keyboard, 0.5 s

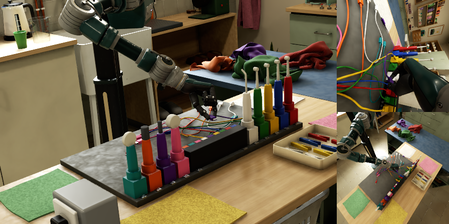R 88 615 1639, 31 80 -51, 89 -6 46, 4, tips 14 33 124, 16 59 125, 7 45 63, -10 43 56, -22 41 51. Base. Camera 710, -3 34 94, 100 8 0

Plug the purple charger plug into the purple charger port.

> a56 f13 s78 q18 x4
